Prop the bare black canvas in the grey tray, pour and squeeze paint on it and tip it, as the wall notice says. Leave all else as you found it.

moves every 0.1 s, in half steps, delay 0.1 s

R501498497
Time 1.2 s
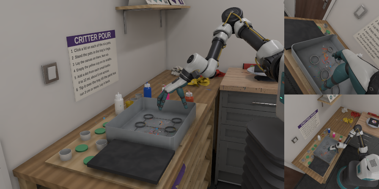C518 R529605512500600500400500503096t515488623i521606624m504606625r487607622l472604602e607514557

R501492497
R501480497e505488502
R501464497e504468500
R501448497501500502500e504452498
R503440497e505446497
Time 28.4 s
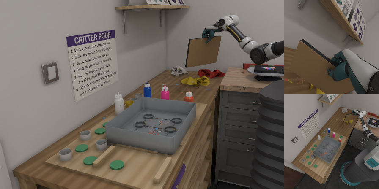C518 R606551678473589536449455573011t516536623i521562625m503561624r488560622l472561609e658560580

hold
R492510484500492500500
R487534475500482500500
R480560465502470499500
R475572459503464501500
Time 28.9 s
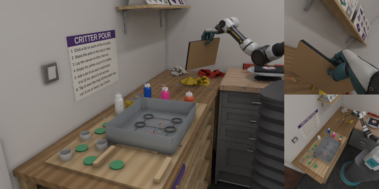C518 R604556675471589534443455569011t516536623i521562625m503561624r488560622l472561609e660562579

R468580453501460502500
R464582450501460502500
R464584450501458502500
R466584450501458502500
R471576456500462500500
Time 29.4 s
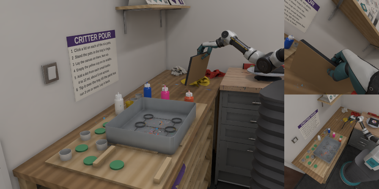C518 R595578664460589522423454545011t516536623i521562625m503561624r488560622l472562609e666572575

R474564462500466500500
R480548470501474502500
R485530476501482502500
R493512485501490502500
Rt500526488i500483493m501496499r501496499l500500501
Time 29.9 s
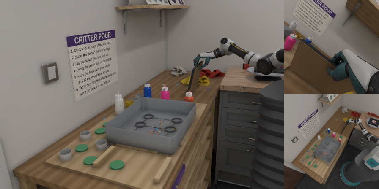C518 R589593656456589513415454526011t516536623i521562625m503561624r488560622l472562609e666573574

hold
R502490495500500500500
hold
R500490496
R500498496500504500500
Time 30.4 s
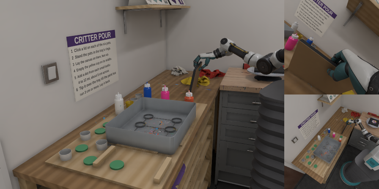C518 R589594656456589512415454525011t516536623i522562625m504561624r488560622l472562610e666573575

R502512495500508500500
R502520495498508501500
R503516497501506502500
R501508497501504502500
R501506497r500495498l501499499
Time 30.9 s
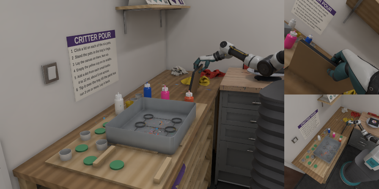C518 R589599656457589514416454530011t516536623i522562625m504561624r488560622l472562610e666576573

R506504493501500502500
R515500489503500505500
R532500483508500512500
R550506475510500517500
R562518467513500523500
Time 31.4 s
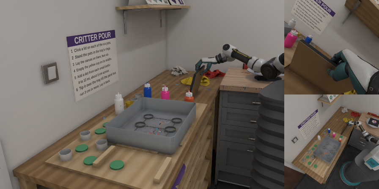C518 R593601655452586516419450529011t516536623i522562625m504561624r488560622l472562609e671579571

R569530464514502526500
R565538464515502528500t501525489m500497499r500497499l500498499
R556542468513504527500
R547546474510504526500
R542552476509504524500
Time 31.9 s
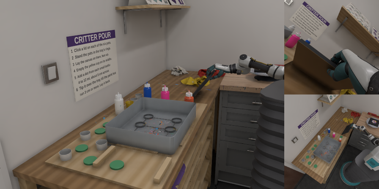C518 R609610647433569528435428523010t516535623i522560624m504561624r488560622l473560609e700587563

R540558477508504523500
R537562481505506520500t500518493i499490497m500498499r500498499
R532562483503506516500t500505499i500498500m500499500r500499500
R526560486501504511500t500499499i500503500m500502500r500502500l500502500
R518552487501502506500t501498499i500505500m500505500r500504500l500504500
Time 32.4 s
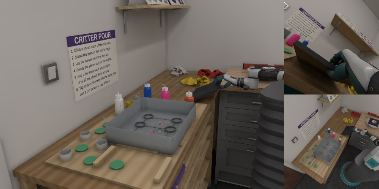C518 R618626643425557534448418523014t515531624i522559624m504560624r488559622l473560608e705588560

R511542491t501503499i500502500m500502500r500502500l500501500
R507534492t501503499i500503500m500503500r500503500l500502500
R506526493t500495500i500508501m500507501r500511500l500510500
R505520496t500493500i500508501m500508501l500512501
R505516496t500490500i499509501m500509501r500510500l500512501
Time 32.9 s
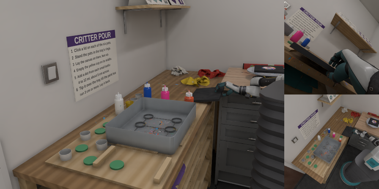C518 R620635642424555534449417523027t515525624i522567624m504567624r488567622l472568609e700589561

R505514496t500494500i499505501r500505500
R502512495t499494500i499506501m500506500r500505500l500506500
R498506496
R497504499t500497500i500505500m500505500r500505500l500505500
R497502499i500504500
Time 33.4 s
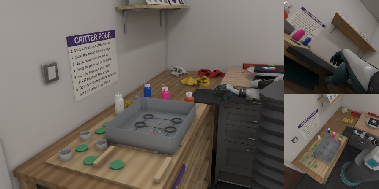C518 R621639642424555534450417523050t515511624i521576626m504577625r488577621l473579609e697588562

R499504498t500501500
Rt500502500
Rt500503500
R498496496
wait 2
R514496492
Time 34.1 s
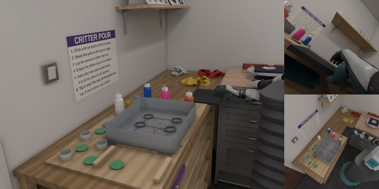C518 R620640642424556534449417523050t515514624i521579626m504579625r488580621l472582610e694588563

R534494482
R545484479497502495500
R539472480494500487500
R529454482492500482500
R522442486490500478500
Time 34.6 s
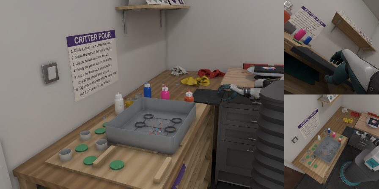C518 R628638639427559533446420525050t515514624i521579626m504579625r488580621l472582610e707589558

R515438489491500480500
R507444492493500485500
R504462494496500491500
hold
hold
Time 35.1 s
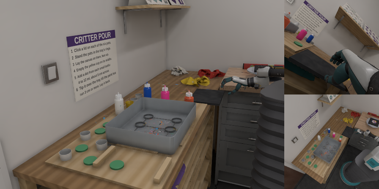C518 R632626637437572529435431530050t515514624i521579626m504579625r488580621l473582610e723582557

hold
R497496497
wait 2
Rt500497501i501505501m500503501r500497499
Rt500488501i501514501m501510501r500481492l501490499
Rt500479500i502522500m502520501r501464473l505468488
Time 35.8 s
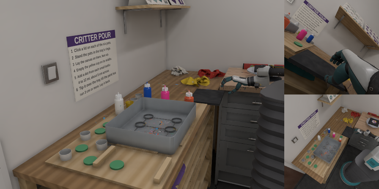C518 R632626637437572529435430530051t515513624i521580626m504580625r488579621l473582610e723582557

Rt500478498i502521498m502523500r502465455l507457466
R497496499m502518499r502480455l504469454
Rr500494474l501489466
Rr501500489l500499484
Rr500501496
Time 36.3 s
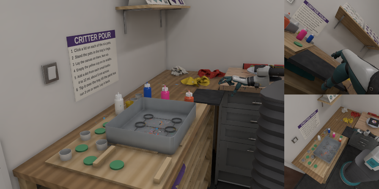C518 R632626637437572529435430530096t515489623i523605625m506606626r490540570l478539564e723582557

R491496495499498498500t500507501i500491501m500492500r501501497l501500496
R473496488498494492500t500511501i500488501m500488500
R454494481498488486500t500513501i500488500m500488500
R443492478499486483500t500511500i501492499m500489500
R432490476499484478500t500505501i500499500m500498500r500500499l500500499
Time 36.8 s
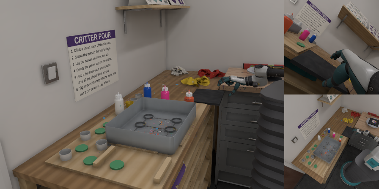C518 R628626635439575525430434527081t515498624i523593626m506596625r490541566l479539560e720585555

R423490471499482474500t500516500i500493500m500492499r500500497l500500498
R416490470497480470500t500506500i500496500m500498500r499500500l500500499
R397492463497474464500t501515499i500491500m500492499r500500498l500501498
R379492457495470460500t500493499i500502500m500501500r500500502l500500501
R366490452495468456500m500501500
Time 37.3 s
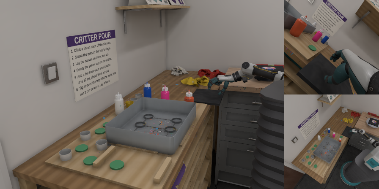C518 R609625627454588514413453515058t515513625i524585625m506588625r490540565l479539559e698594554

R362490449494466454500
R369490450495466456500t500496500
R376490451496468458500
R399490458498474466500
R426490468499480474500
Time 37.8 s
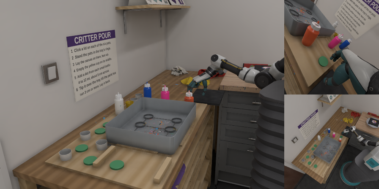C518 R574625614491600501401491487068t515505624i523588625m506588625r490541566l478539560e644582555

R460494481500488485500
hold
R498498496
hold
hold
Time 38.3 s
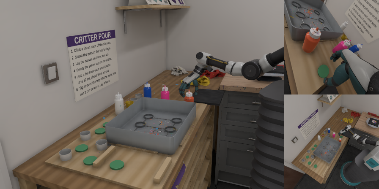C518 R567624610500600500402500480068t515505624i523588625m506588625r490541566l478539560e637575555

R499518498
R498542501
R501556502
R501552502
R500542500
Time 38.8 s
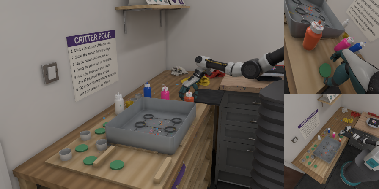C518 R566631611500600500402500480068t515505624i523588625m506588625r490541566l478539560e637574556

R499528498t500507500i500494500m500494500
R500510496t500513500i500488500m500488500
R502502495i500488500m500488500
Rt500502500i500499500m500499500
Rt501506500i500499500m500501500r500500498l501501498
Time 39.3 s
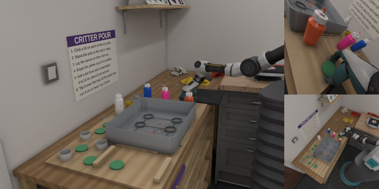C518 R566638611500600500402500480052t515513624i524580626m506579625r490541566l478539560e636572557

Rt501507500r500500497
R501496497t501508500i500496500m500498500l501500497
R503474501500502500500m500497499r500500497l500500497
R509446511500506500500i499495499m500496499r500500497
R526424538500514500500i499494499l500500498
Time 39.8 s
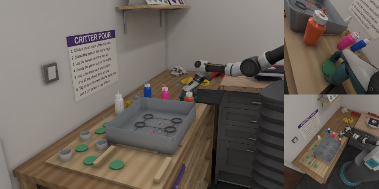C518 R567635612500600500402500481051t515515625i524581626m506580625r490540563l479539556e637574557

R543414564500520500500t500507499r500500497l500501498
R555410581500524500500l500501498
R557408586500526500500
R555408587500528500500t501508499r499501498l500501498
R554408585500528500500
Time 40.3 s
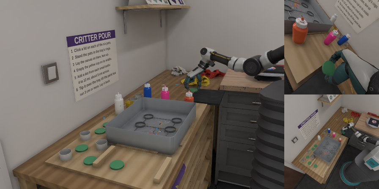C518 R577617628500600500400500497050t515514625i524580625m506579625r490540559l479540553e643571564

R554408585500526500500
R556410584500526500500
R555410582502526499500
R554414579502526499500
R541430560502520499500
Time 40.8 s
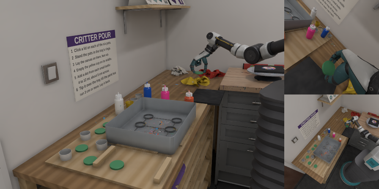C518 R591595650500600500402500521050t515514624i524580625m506579625r490541558l478541552e648557577

R530450541500514500500
R515472517
R504486505
R500496496502500499500
hold
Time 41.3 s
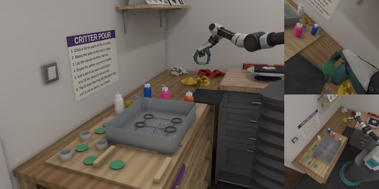C518 R597584661500600499405500531050t515514624i524580625m506579625r490541558l478541552e648543582

hold
hold
hold
hold
R501496493
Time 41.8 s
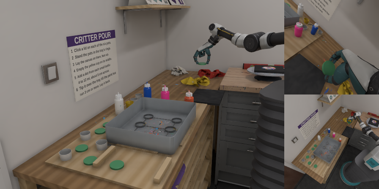C518 R597584661500600500405500531050t515514624i524580625m506579625r490541558l478541552e648544582

hold
hold
hold
B500500502
B501498508
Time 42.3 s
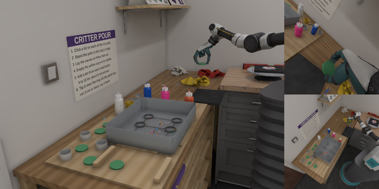C518 R597585661500600500405500531050t515514624i524580625m506579625r490541558l478541552e648545581

B503496518
B505494528
B506492537
B507490545
B509488553
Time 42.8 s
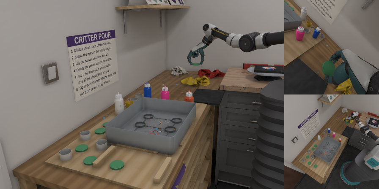C518 R580585658500600500402500522050t515514624i524580625m506579625r490541558l478541552e637544584

B510486560
B511485566
B512485571
B513484574
B513483578
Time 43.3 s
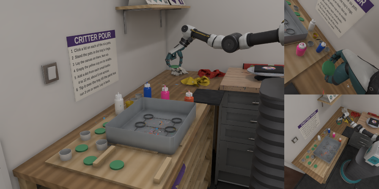C518 R544585647500600500400500500050t515514624i524580625m506579625r490541558l478541552e617544587

B514483581
B514483582
B514482582
B513482581
B513483577
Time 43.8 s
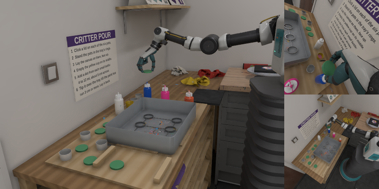C518 R498584617500600500404500471050t515514624i524580625m506579625r490541558l478541552e586545582

B513485573
B512485570
B510486564
B509488557
B508489550
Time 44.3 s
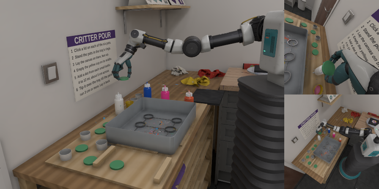C518 R464585577500600500417500444050t515514624i524580625m506579625r490541558l478541552e557545568

B507491542
B506492534
R505496497 B504494525
B502497515
B501499506
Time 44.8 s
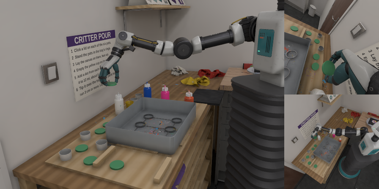C518 R453585557500600500425500434050t515514624i524580625m506579625r490541558l478541552e548545561

hold
hold
hold
hold
hold
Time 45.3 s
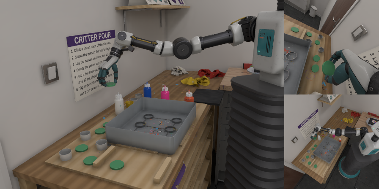C518 R453584555500600500426500433050t515514624i524580625m506579625r490541558l478541552e547545560

R514496526500506500500
R529496559500514500500
R542496595500522500500
R548496614500526500500
R550496622500530500500
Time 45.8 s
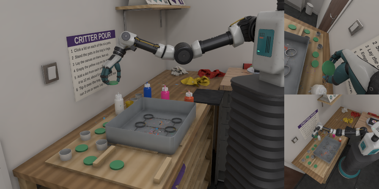C518 R458584569500600500419500442050t515514624i524580625m506579625r490541558l478541552e553557572

R551496622500532500500
R551496622500536500500
R550496622500538500500
R549496621500542500500
R550496624500546500500
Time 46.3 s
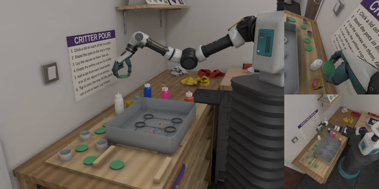C518 R468585597500600500406500465050t515514624i524580625m506579625r490541558l478541552e563564591

R550500622500548500500
R550506622500548500500
R547528613500542500500
R544552605502536499500t500508499m500498500r500501499
R535580585500526500500
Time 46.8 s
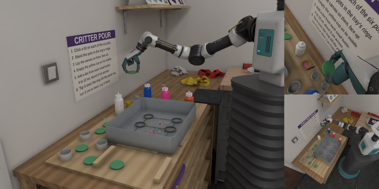C518 R481589631500600500400500507050t515514624i524580625m506579625r490541558l478541552e582562614

R529600568500518500500
R522612554500512500500
R520610544502508499500
R517590532502506499500
R512562521
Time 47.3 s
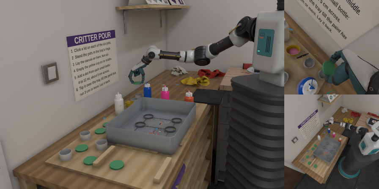C518 R486612646500600499402500520050t515514624i524580625m506580625r490542557l478541552e586566615

R507528510
hold
hold
hold
hold
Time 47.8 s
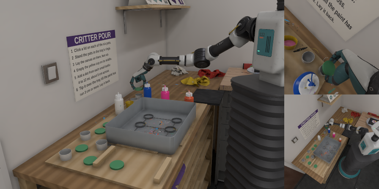C518 R487621649500600500402500521050t515514624i524580625m506580625r490542557l478541552e585569612

hold
R500494496
hold
hold
hold
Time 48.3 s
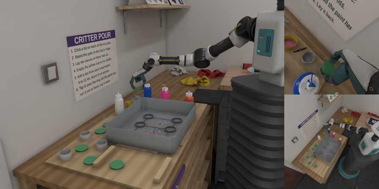C518 R487621649500600500402500521050t515514624i524580625m506580625r490542557l478541552e585569612

R507510501502502514500
R510522502506502528500t502508499
R514528502506500528500
R511520499506500522500
R506518499503500512500
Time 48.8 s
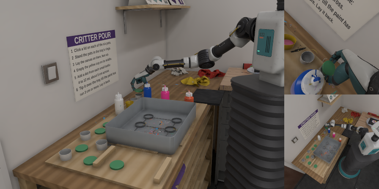C518 R488625650487599503403487522050t515514624i524580625m506580625r490542557l478541552e593571616

R503518497501500506500
R498516496
R497510497
R494502501
R494498501500500496500
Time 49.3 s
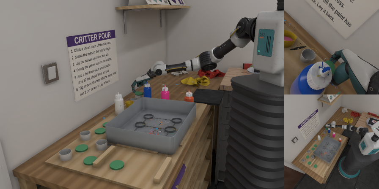C518 R487630650481598504404481522050t516514624i524580625m506580625r490542557l478541552e594574615

R496500500499500487500
R495502498494500478500
R497502497495500474500t500507500
R497502495495500476500t500505500i500496500m500498500
R500500496498500486500t500502500i500499500m500499500
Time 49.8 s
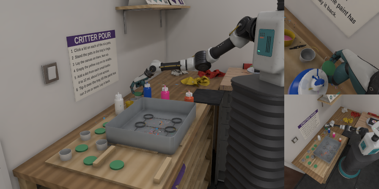C518 R486631651495600501403495522050t516514624i524580625m506579625r490542557l478541552e581571607

Rt500499500i500501500m500501500
Rt501497500i500503500m500503500
R506494499500500500500t500497500i500504500m500504500
hold
Rt500498500i500501500r500500502l500500502
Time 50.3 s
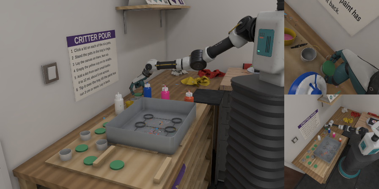C518 R486632651500600500402500522056t516512624i524583625m506582625r490542557l478541552e579570606

R503494497
R503492497t500499500r500498506l501498505
R502484495r500500504l500499503
R504474494t499500500r500500504l500500503
R504478494r500500502l500500502
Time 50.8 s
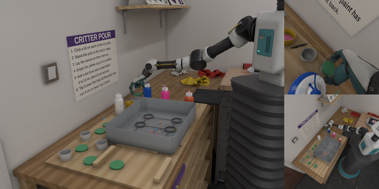C518 R486631650500600500402500522059t516510624i524584625m506584625r490541562l478540556e579570606

R505488496r500500502
hold
Rt500506500i500494500m500494500r500499502l501499502
Rt500512500i500488500m500488500
Rt500512500i500488500m500488500
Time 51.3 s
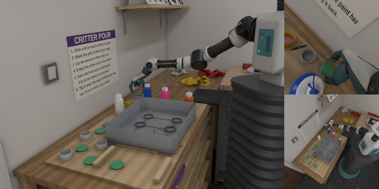C518 R486628650500600500402500522057t515511624i524583625m506583625r490541565l478539558e580570607

Rt500501500i500499500m500499500
Rt500505499i500498499m500498499r500500499l500501499
Rt500503500i500497500m500497500r500500501l500501500
Rt500504500r500500501
Rt500499500i500500501m500500501r500500501l500500501
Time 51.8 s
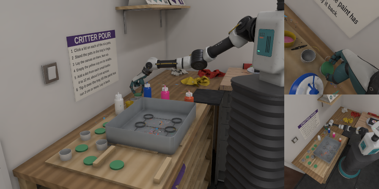C518 R486628650500600500402500522034t515522624i524572625m506572625r490540566l479539559e580570607

Rt500504500i500499500m500499500r500500499l500500499
Rt500499500r500500499l500499500
Rt500504499i500497499m500497499r500500499l501500499
R503506497t500499500i500499500m500499500l501500501
R503516497
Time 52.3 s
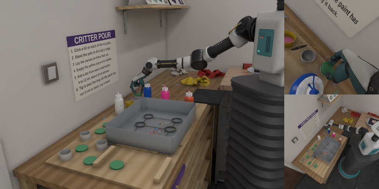C518 R486629650500600500402500522030t515524624i524570625m506569625r490540566l479539559e579570607

R505522496t500499501
R506526495
R506528495m500502501
Ri500502501
hold
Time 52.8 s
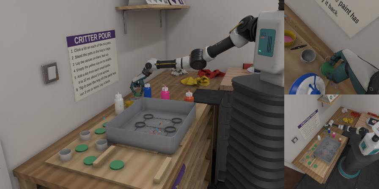C518 R486630650499600500402499522029t515524624i524569625m506569625r490540566l479539560e577568605

hold
R505508497i500502500
R506490495
R505474496
R504458494t500493500i500506500m500506500
